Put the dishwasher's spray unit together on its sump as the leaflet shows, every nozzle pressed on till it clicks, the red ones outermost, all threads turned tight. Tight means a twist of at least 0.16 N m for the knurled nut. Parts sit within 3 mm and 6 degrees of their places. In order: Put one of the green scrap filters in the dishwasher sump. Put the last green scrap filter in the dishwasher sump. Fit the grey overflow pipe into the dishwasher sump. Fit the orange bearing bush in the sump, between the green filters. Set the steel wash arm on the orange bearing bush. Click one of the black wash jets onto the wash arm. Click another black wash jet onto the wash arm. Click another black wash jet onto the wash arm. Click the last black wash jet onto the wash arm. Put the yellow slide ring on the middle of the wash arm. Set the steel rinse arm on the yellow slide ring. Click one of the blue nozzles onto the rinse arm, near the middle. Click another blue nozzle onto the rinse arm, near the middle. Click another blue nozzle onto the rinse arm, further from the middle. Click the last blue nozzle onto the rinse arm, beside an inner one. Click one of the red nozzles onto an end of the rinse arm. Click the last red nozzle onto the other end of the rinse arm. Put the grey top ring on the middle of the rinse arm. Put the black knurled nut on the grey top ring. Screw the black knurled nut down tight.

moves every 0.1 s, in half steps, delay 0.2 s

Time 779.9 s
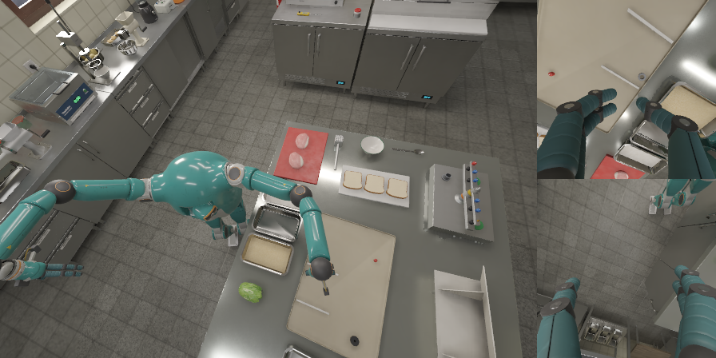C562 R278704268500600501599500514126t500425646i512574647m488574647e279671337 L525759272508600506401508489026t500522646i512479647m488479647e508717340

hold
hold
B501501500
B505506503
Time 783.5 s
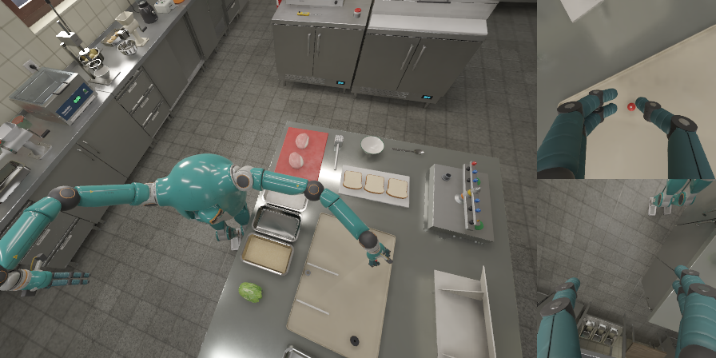C562 R288704260500600501599500516126t500425646i512574647m488574647e287671330 L601797288544587478426521436024t500521645i512480647m488480647e524734354

hold
L496512505
L491526509
L495530506
L500528503
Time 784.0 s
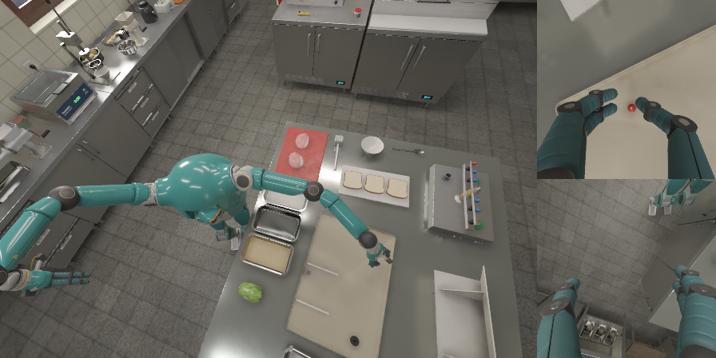C562 R288704260500600501599500516126t500425646i512574647m488574647e287671330 L601799288545587477427521435024t500521645i512480647m488480647e524735354

L500528500
L500528500
L500524500
L500516500
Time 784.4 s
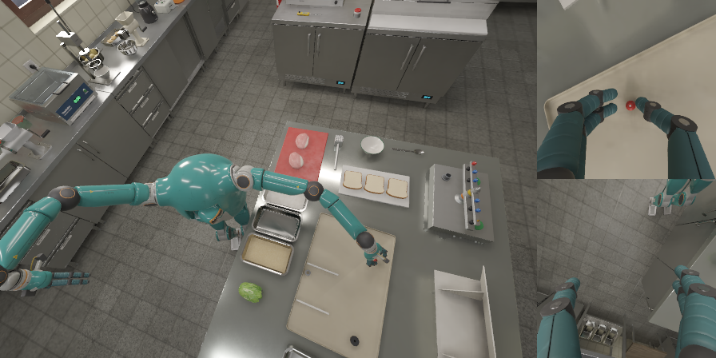C562 R288704260500600501599500516126t500425646i512574647m488574647e287671330 L601805289545587477427521435024t500521645i512480647m488480647e524737354

hold
Lt500501500
L500504500
hold
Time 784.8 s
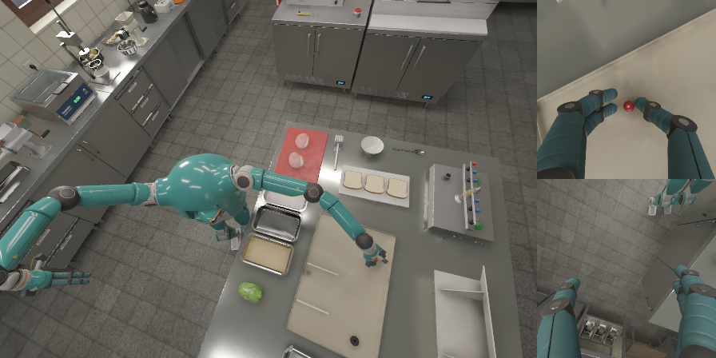C562 R288704260500600501599500516126t500425646i512574647m488574647e287671330 L601809289545587477427521435024t500521645i512480647m488480647e523739353

hold
hold
L498502501t500502501
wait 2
Lt500502501
hold
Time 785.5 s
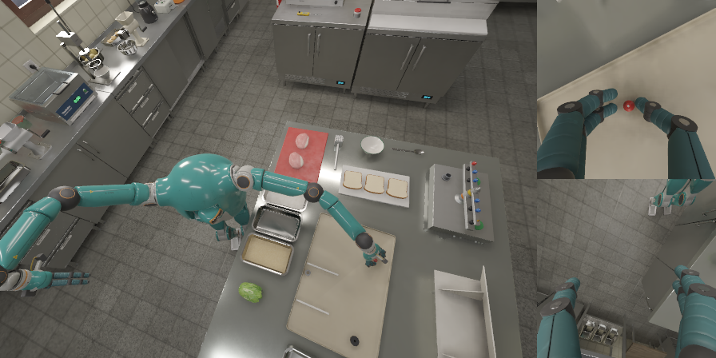C562 R288704260500600501599500516126t500425646i512574647m488574647e287671330 L600809289545586477427521435024t500521645i512480647m488480647e523739354

Lt500501500m500504501
Lt500496502
Lm500505501
Lm500506500
L500504500m500507499
Lm500507498
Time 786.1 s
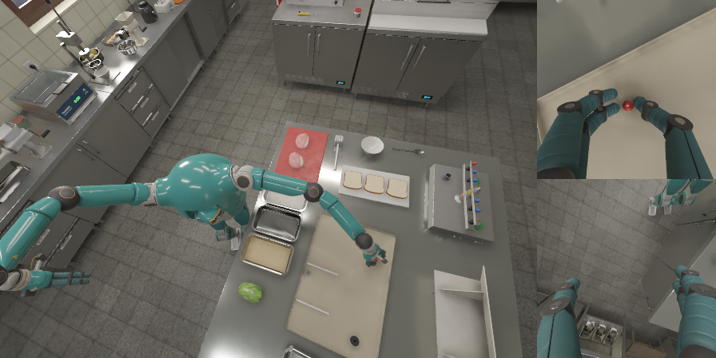C562 R287704260500600501599500516126t500425646i512574647m488574647e287671330 L600808289545587477427521435019t500518647i512480647m488484648e524739354

Lm500507498
Lm500508498
Lm500508498
Lm500508497
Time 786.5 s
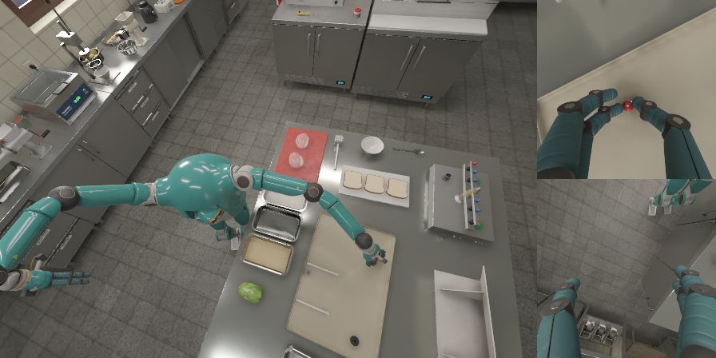C562 R288704260500600501599500516126t500425646i512574647m488574647e287671330 L600808289545587477427521435015t500517647i512480647m488489647e524739354

Lm500509496
Lm500509496
Lm500509496
Lm500509496
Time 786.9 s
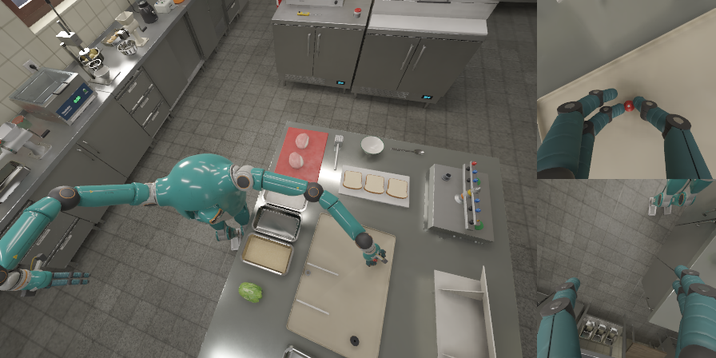C562 R288704260500600501599500516126t500425646i512574647m488574647e287671330 L600808289545586477427521435015t500518647i512480647m488491646e524739354

L500504500
L500496500
L499484498
L500468497m500508497
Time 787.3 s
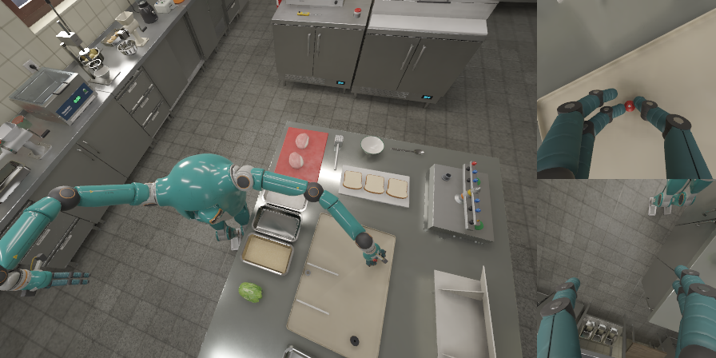C562 R288704260500600501599500516126t500425646i512574647m488574647e287671330 L600808289545587477427521435016t500519648i512480647m488492646e524739354

L500458500
L500472503m500506498
hold
Lm500505499
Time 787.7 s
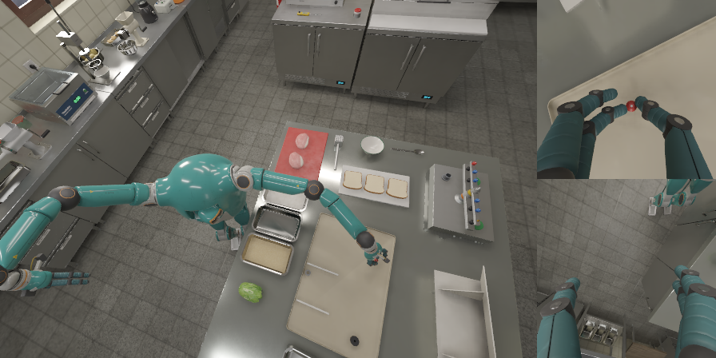C562 R288704260500600501599500516126t500425646i512574647m488574647e287671330 L600802289545587477427521435016t500521648i512480647m488495645e524735355

hold
L496498498
L474492499
L448488500
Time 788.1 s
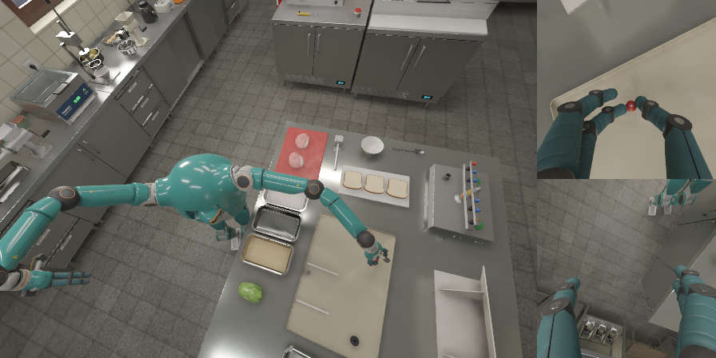C562 R288704260500600501599500516126t500425646i512574647m488574647e287671330 L600801289545587477427521435017t500521648i512480647m488494646e524735356

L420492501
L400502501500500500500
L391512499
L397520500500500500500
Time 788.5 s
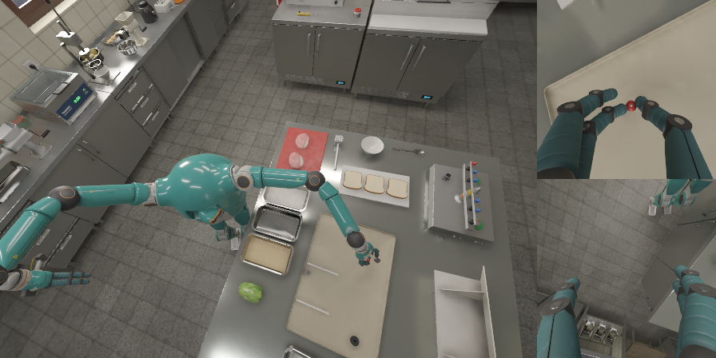C562 R288704260500600501599500516126t500425646i512574647m488574647e287671330 L587800289545587477427521435017t500521648i512480647m488494646e525728363

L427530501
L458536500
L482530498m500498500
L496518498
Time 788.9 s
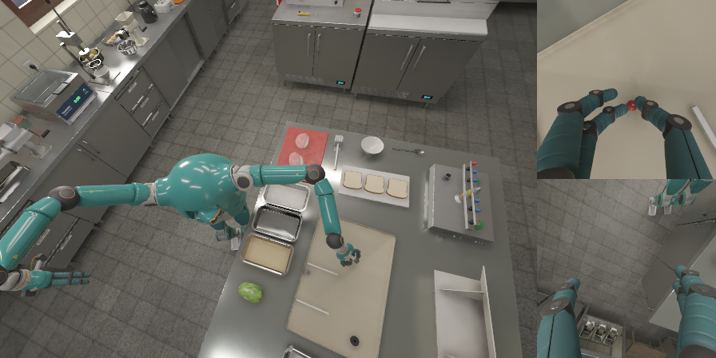C562 R288704260500600501599500516126t500425646i512574647m488574647e287671330 L568805290545586477427521435013t500519648i512480647m488497645e525723369

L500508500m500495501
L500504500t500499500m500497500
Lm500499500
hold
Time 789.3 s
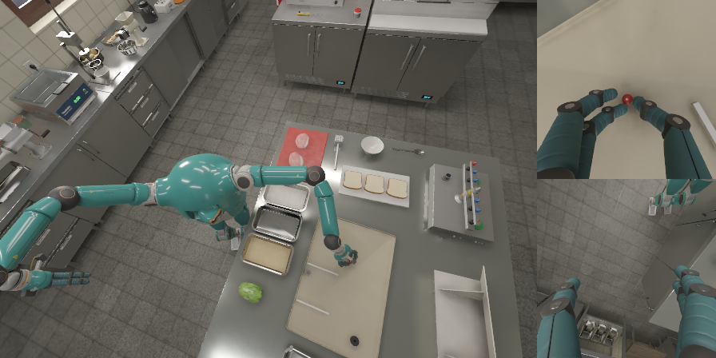C562 R288704260500600501599500516126t500425646i512574647m488574647e287671330 L567809289544587477427521435013t500517647i512480647m488494646e526725368

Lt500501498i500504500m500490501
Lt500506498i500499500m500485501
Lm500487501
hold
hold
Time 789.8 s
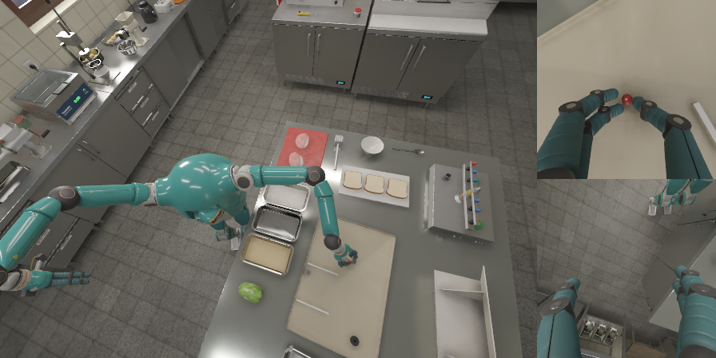C562 R288704260500600501599500516126t500425646i512574647m488574647e287671330 L567809289544587477427521435014t500517647i512481647m488489646e526725368

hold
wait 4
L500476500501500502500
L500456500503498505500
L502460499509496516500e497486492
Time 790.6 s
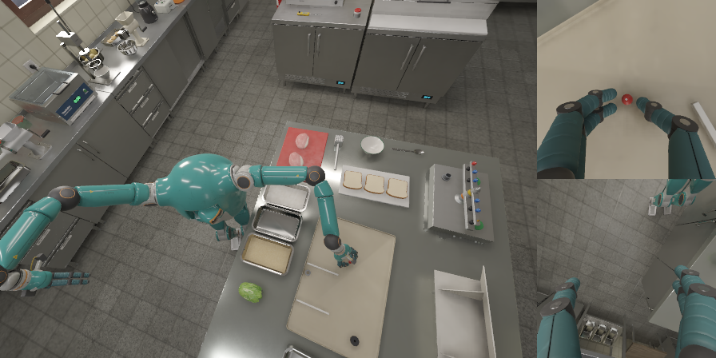C562 R288704260500600501599500516126t500425646i512574647m488574647e287671330 L567809289544587477427521435026t500522645i512479647m488479647e526725368

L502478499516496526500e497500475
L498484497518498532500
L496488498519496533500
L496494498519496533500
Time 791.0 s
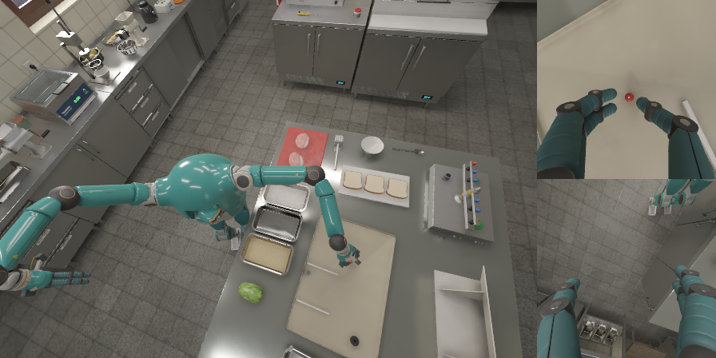C562 R288704261500600501599500516126t500425646i512574647m488574647e287671330 L567801289535592484426517435026t500522645i512479647m488479647e525723366

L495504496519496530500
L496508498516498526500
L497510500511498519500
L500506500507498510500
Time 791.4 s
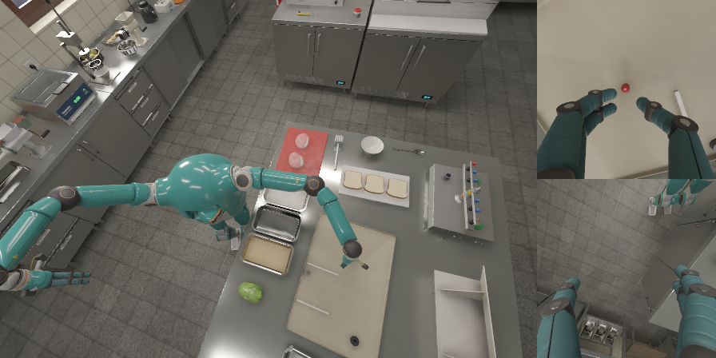C562 R288704260500600501599500516126t500425646i512574647m488574647e287671330 L566800289513599498425508434026t500522645i512479647m488479647e524729355

hold
hold
hold
L514506495
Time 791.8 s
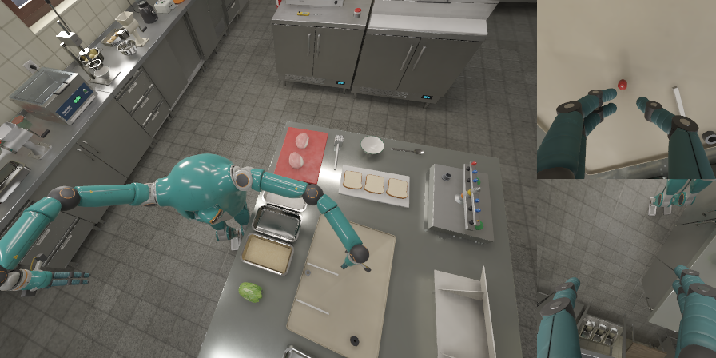C562 R288704260500600501599500516126t500425646i512574647m488574647e287671330 L565801289503600503425505434026t500522645i512479647m488479647e522732348

L526512491
L519520492
L508526497
L501530502
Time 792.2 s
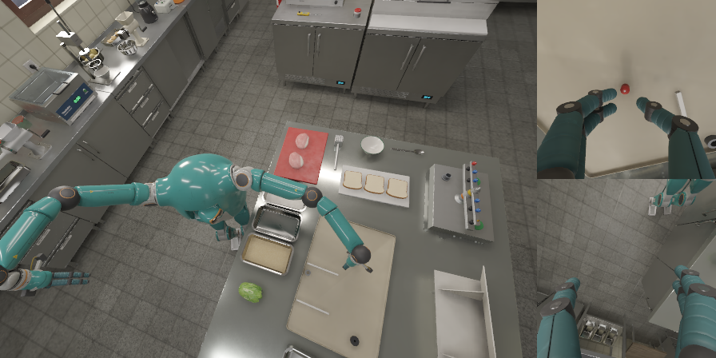C562 R288704260500600501599500516126t500425646i512574647m488574647e287671330 L568802288504600504425505434026t500522645i512479647m488479647e521734344

L500528500
L500524500
L500518500
hold
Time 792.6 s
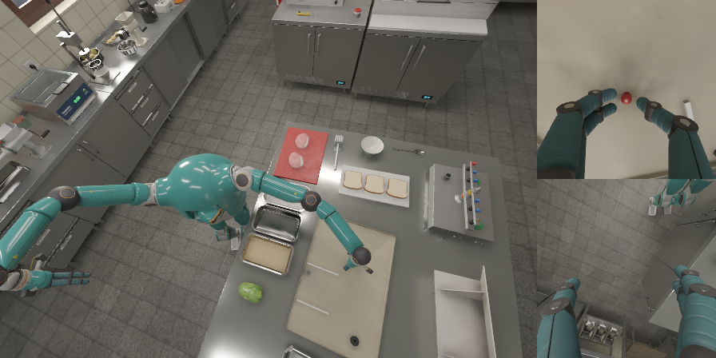C562 R288704260500600501599500516126t500425646i512574647m488574647e287671330 L569808288504600503425505434026t500522645i512479647m488479647e520737342

hold
hold
L500502500t500497501i500505500m500504500
L500500500t500496501i500506500m500505500
L500498500t500496500m500505500
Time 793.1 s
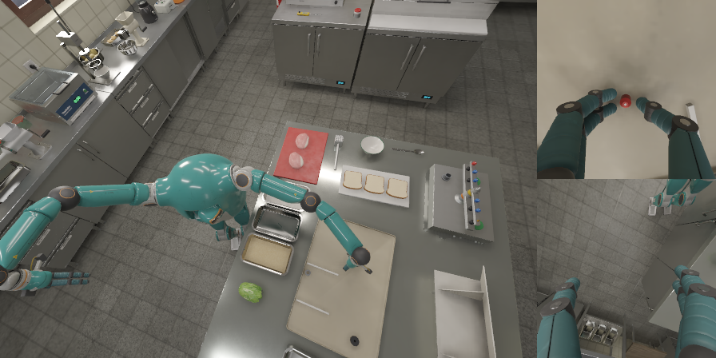C562 R288704260500600501599500516126t500425646i512574647m488574647e287671330 L569810288504600503425505434026t500522645i512479647m488479647e519738342

Lt500494500i500506500m500505500
Lt500494500i500506500m500505500
Lt500495500i500506500m500505500
L500500500t500495500i500506500m500505500
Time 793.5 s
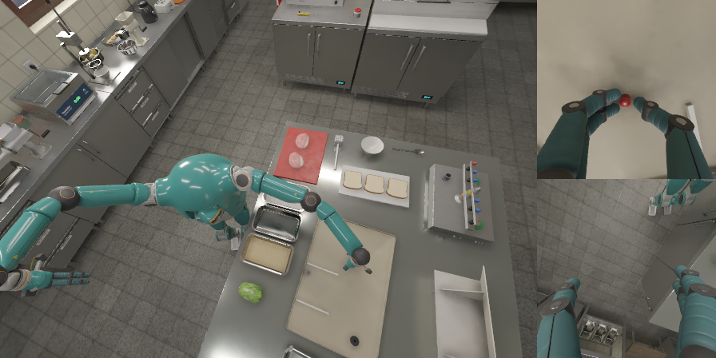C562 R288704260500600501599500516126t500425646i512574647m488574647e287671330 L569810288504600503425505434016t500518646i512485647m488484647e520738342

Lt500499500i500506500m500506500
Lt500498499i500502499m500502499
Lt500494498i500504498m500504498
L500500500t500491496i500504497m500504497
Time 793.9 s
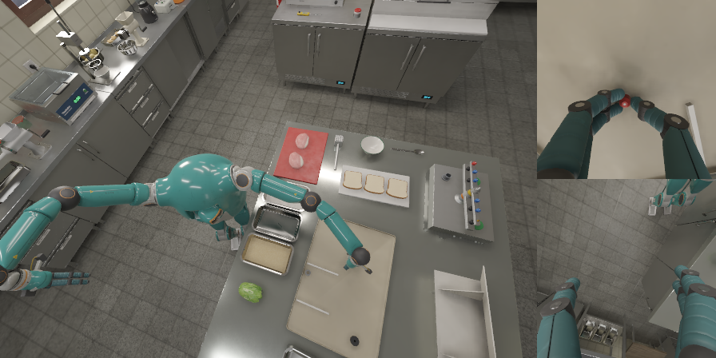C562 R288704260500600501599500516126t500425646i512574647m488574647e287671330 L569809288504600503425505434007t500514646i512490648m488488647e520738342

L500490500m500504498
L500478500i500505498m500506498
L500462500
L500446500t500494498
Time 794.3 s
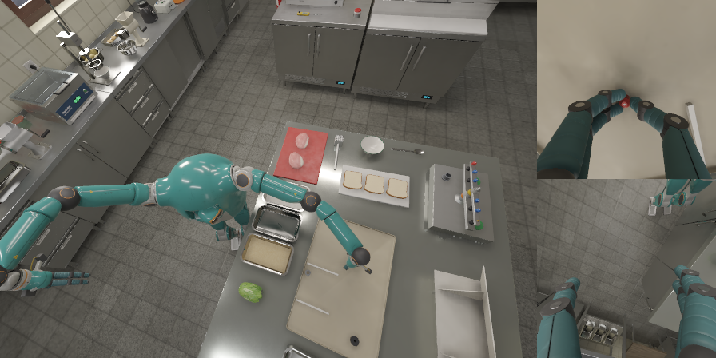C562 R288704260500600501599500516126t500425646i512574647m488574647e287671330 L569809288504600504425505434005t500512645i512490647m488488647e520738342

L498422501
L495402503
L495394506
L495394506
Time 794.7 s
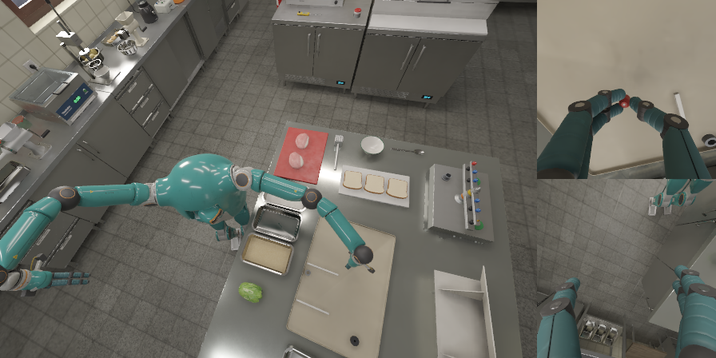C562 R288704260500600501599500516126t500425646i512574647m488574647e287671330 L569797287504600503425505434005t500512645i512491647m488488647e521732344

L493394505
L495394503
L495394503
L493402505
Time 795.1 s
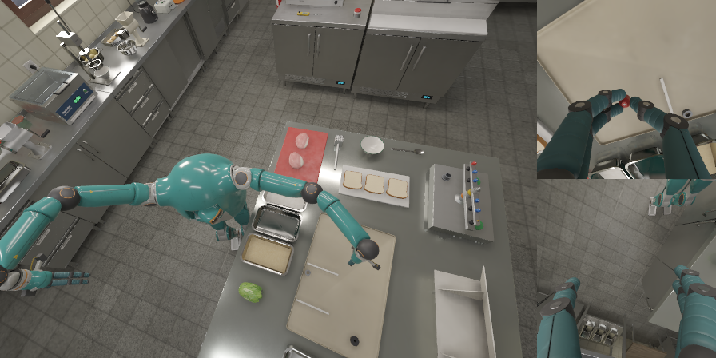C562 R288704260500600501599500516126t500425646i512574647m488574647e287671330 L567774289504600503425505434005t500512646i512491647m488489647e521722346

L495440503
L498480501
hold
hold
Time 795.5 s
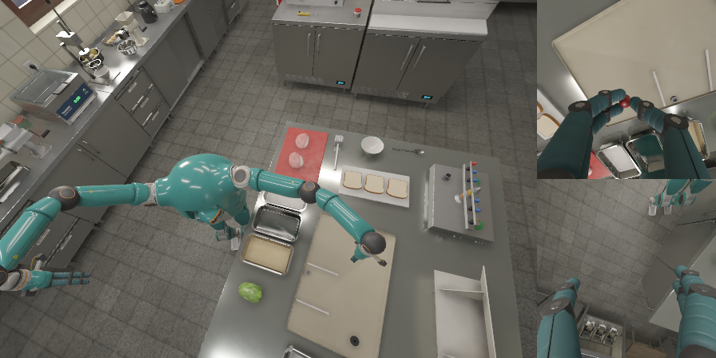C562 R288704260500600501599500516126t500425646i512574647m488574647e287671330 L566755289504600503425505434005t500512646i512491647m488489647e518714343

hold
B498500498
B494499496
B489499493
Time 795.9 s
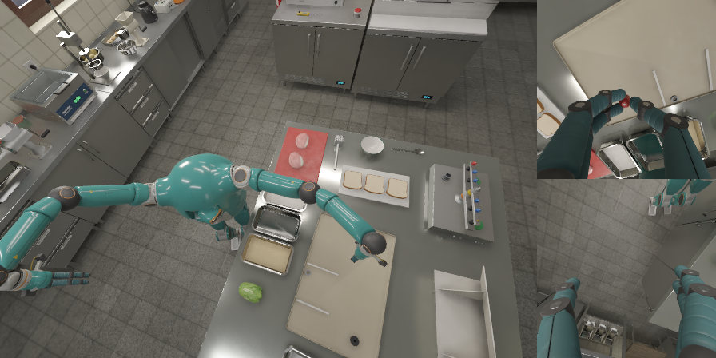C562 R288704260500600501599500516126t500425646i512574647m488574647e287671330 L566754289504600503425505434005t500512646i512491647m488489647e518714343

B484499490
B480499487
B476499484
B471499481
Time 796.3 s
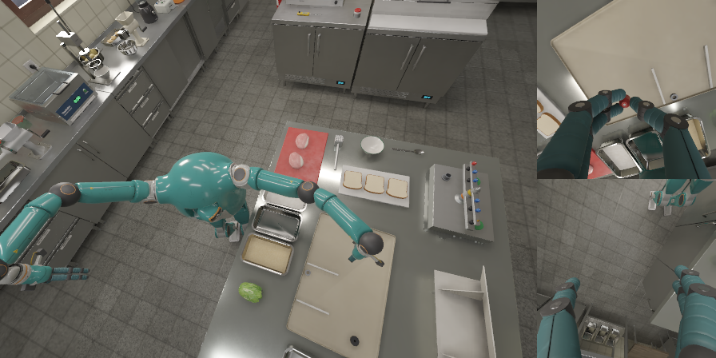C562 R284704266500600501599500514126t500425646i512574647m488574647e285671336 L564755290504600504424505435005t500512646i512491647m488489647e516714344

B467498478
B463498476
B460498474
B456498471
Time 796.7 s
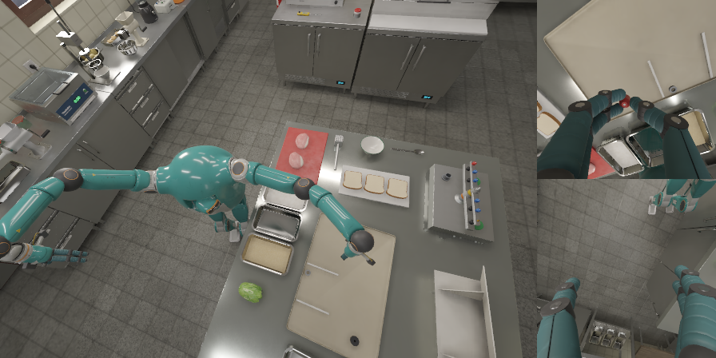C562 R278704281500600501600500509126t500425646i512574647m488574647e281671353 L558755291504600503421505439005t500512646i512491647m488489647e512714349

B452498468
B448498466
B445498464
B442498462
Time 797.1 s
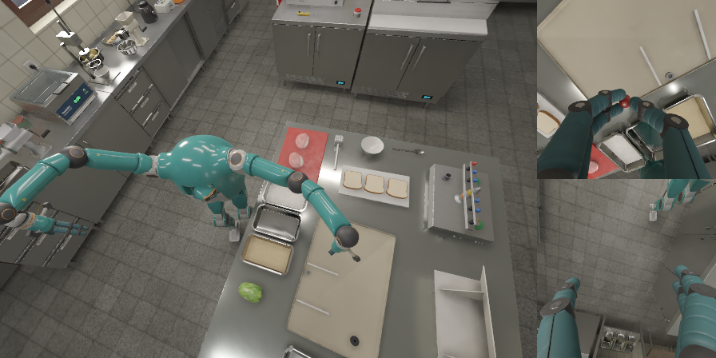C562 R265704312500600501600500500126t500425646i512574647m488574647e276671381 L545755295504600503415505447005t500512646i512491647m488489647e506714357

B440498460
B437498459
B434498457
B432499455
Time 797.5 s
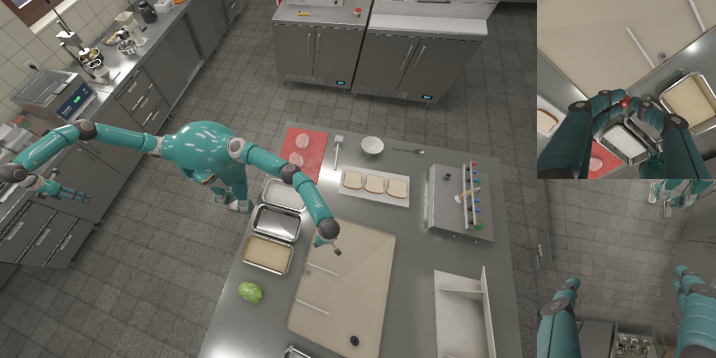C562 R256704346500600501600500490126t500425646i512574647m488574647e273671418 L532754302505600502411505455005t500512646i512491647m488489647e499714367

B430499454
B429498453
B428498452
B426498451
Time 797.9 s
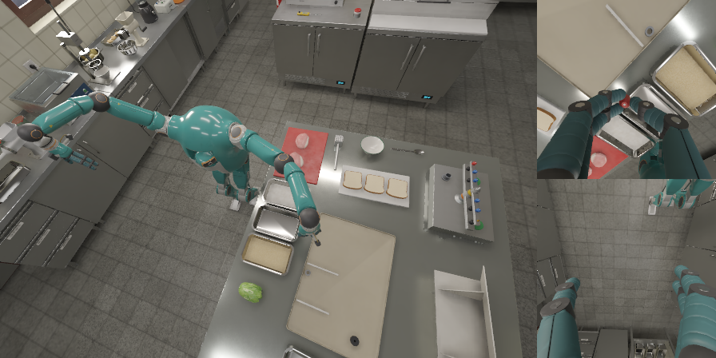C562 R248704398500600501597500475126t500425646i512574647m488574647e275671462 L515754313505600502405505469005t500512646i512491647m488489647e492714381

B425498451
B425498451
B425498450
B424498450
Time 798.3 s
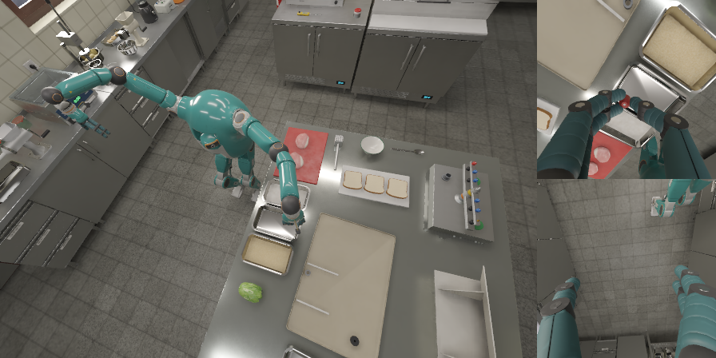C562 R247704449501600501592500461126t500425646i512574647m488574647e284671508 L499755326505600501402505484005t500512646i512491647m488489647e487714397

B424498450
B425499451
B426499451
B427498452
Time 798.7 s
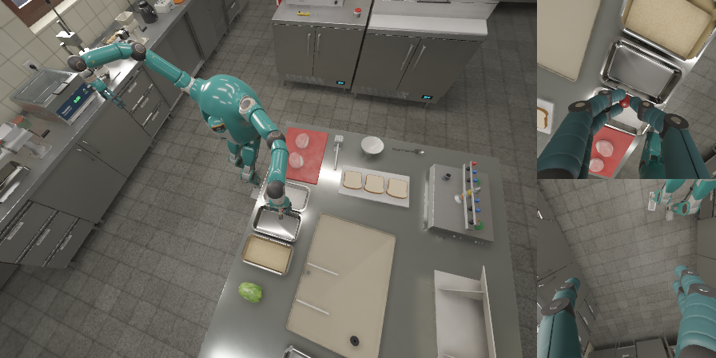C562 R255704501501600501585500448126t500425646i512574647m488574647e300671554 L486755342505600500400505499005t500512646i512491647m488489647e484714414

B428498453
Lt500493497i500504499m500507497 B430498454
B432498455
B433498456
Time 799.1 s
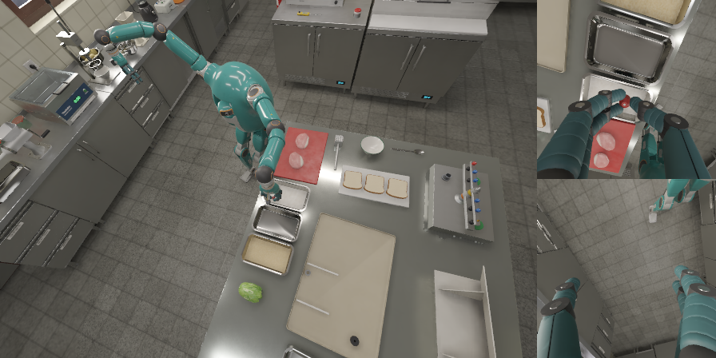C562 R270704550501600501577500436126t500425646i512574647m488574647e323671596 L475755359505600499401505513005t500512646i512491647m488489647e484714430

B435498457
B438498459
B441498461
B444498463
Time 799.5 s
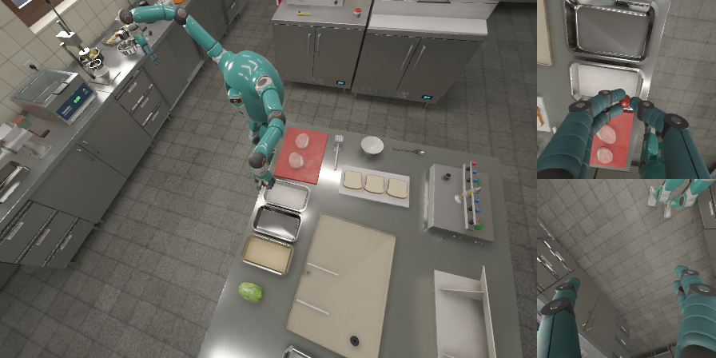C562 R290704593501600500568500426126t500425646i512574647m488574647e348671631 L467754375505600499404505526005t500512645i512491647m488489647e485714445

B448498466
B451498468
B454498470
B458498472
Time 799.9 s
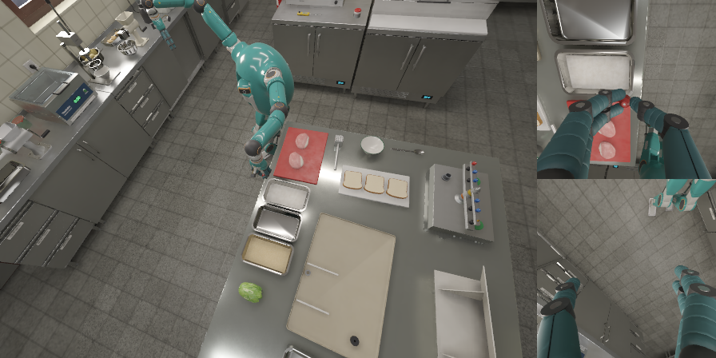C562 R311704626501600500559500419126t500425646i512574647m488574647e373671658 L463754390505600498407505537005t500512645i512491647m488489647e489714458

B462498475
B466498477
B470499480
B474499483
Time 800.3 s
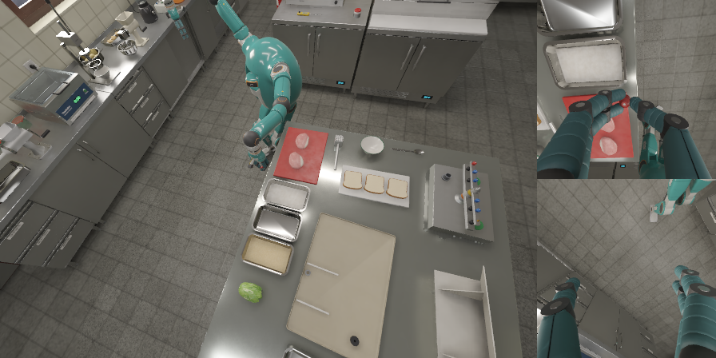C562 R327704647501600500553500415126t500425646i512574647m488574647e394671676 L461754401505600498410505544005t500512645i512491647m488489647e492714467

B478499486
B483499489
B487499491
B492499494
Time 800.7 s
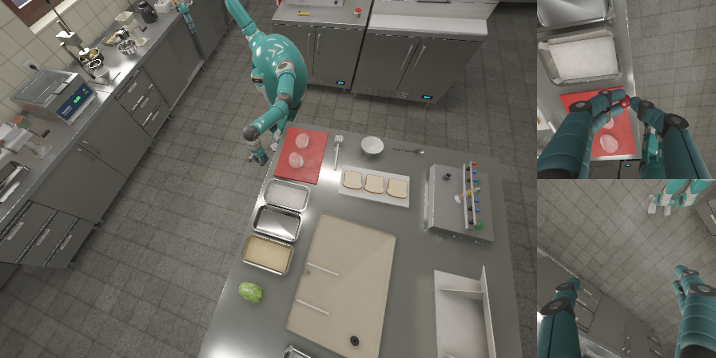C562 R341704662501600500548500412126t500425646i512574647m488574647e407671687 L460754408505600497413505549005t500512645i512491647m488489647e494714472

hold
B499501500
B497502500
B495504500
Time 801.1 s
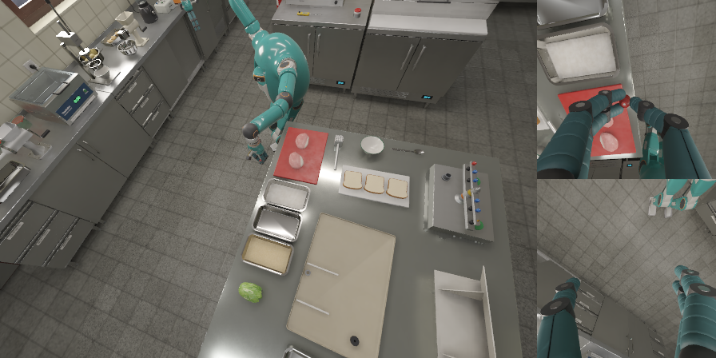C562 R346704668501600500546500411126t500425646i512574647m488574647e412671690 L459754412504600497414505551005t500512645i512491647m488489647e495714474

B493506499
B491508499
B489509499
B487511499
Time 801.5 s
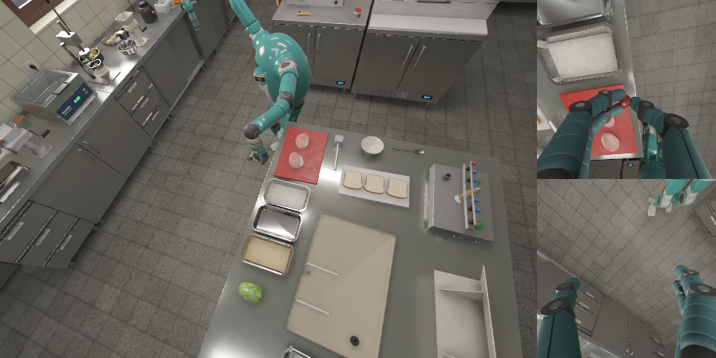C562 R348704668501600500546500411126t500425646i512574647m488574647e414671689 L461754411505600497414505551005t500512645i512491647m488489647e497714474

B486513498
B484515498
B482517498
B479518498
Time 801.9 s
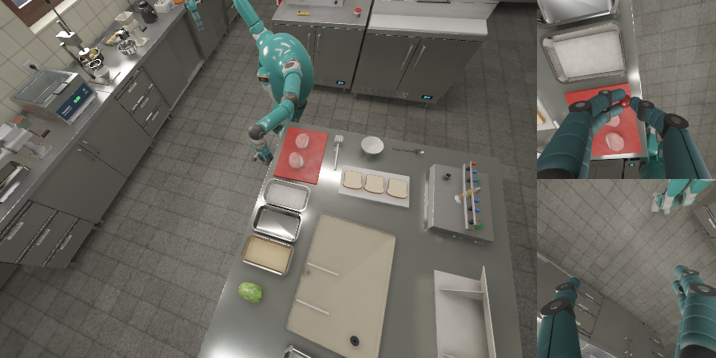C562 R355704666501600500545500411126t500425646i512574647m488574647e422671688 L467754409505600497414505551005t500512645i512491647m488489647e504714472

B478519498
B476521498
B474523498
B473525497
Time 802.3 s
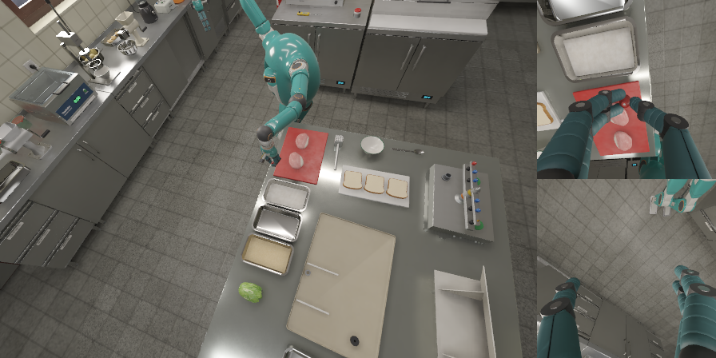C562 R367704664501600500545500411126t500425646i512574647m488574647e433671685 L477755406505600497415505552005t500512645i512491647m488489647e514714469

B471526497
B470527497
B468528497
B467530496
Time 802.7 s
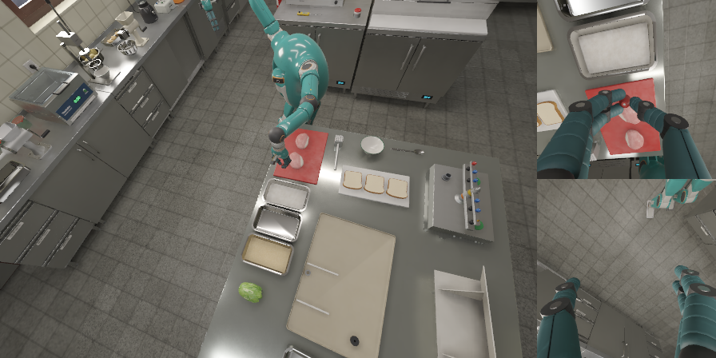C562 R383704661501600500544500410126t500425646i512574647m488574647e449671682 L491755402505600497415505553005t500512645i512491647m488489647e528714464

B465532496
B464533497
B462533497
B461534496
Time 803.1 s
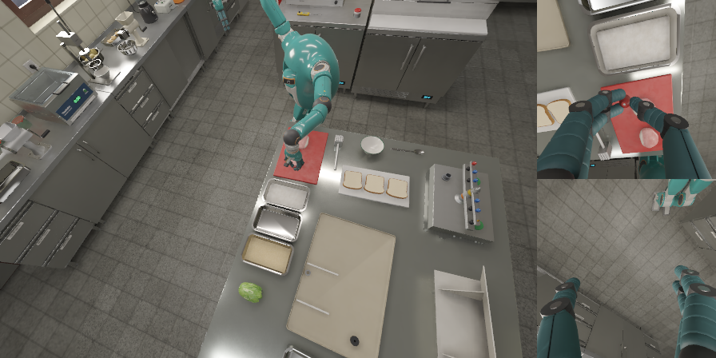C562 R399704658501600500543500410126t500425646i512574647m488574647e469671677 L505754398505600497416505553005t500512645i512491647m488489647e545714459

B461535496
B460536496
B458537496
B457539495
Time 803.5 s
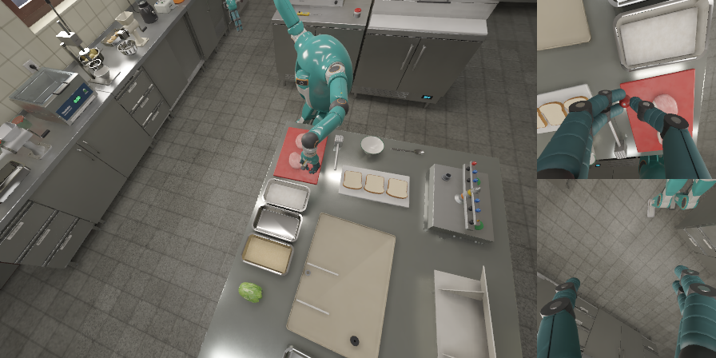C562 R424704653501600500542500409126t500425646i512574647m488574647e491671672 L527754392504600497416505554005t500512645i512491647m488489647e565714453

B457539495
B457539496
B456540496
B455540496
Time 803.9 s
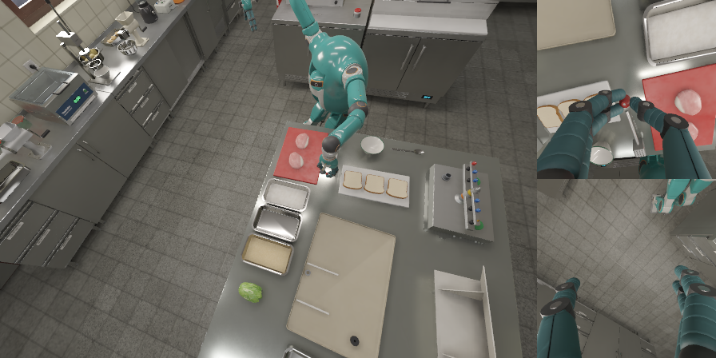C562 R449704647501600500541500409126t500425646i512574647m488574647e516671665 L548754385504600497417505556005t500512645i512491647m488489647e587714445

B454541495
B454541495
B454541495
B454541496
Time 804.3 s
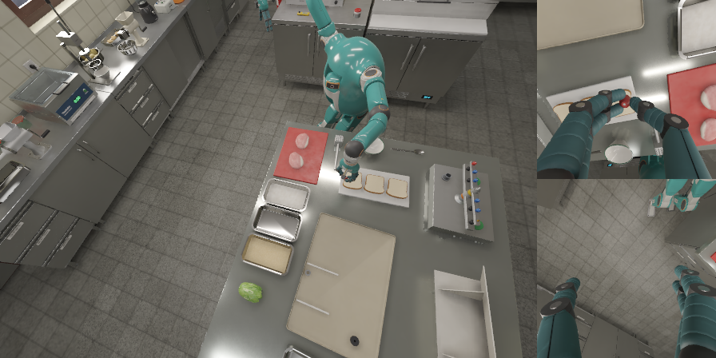C562 R474704641501600500540500408126t500425646i512574647m488574647e542671658 L570755377504600497418505557005t500512645i512491647m488489647e610714437

B454541496
B454542495
B454542495
B454541495
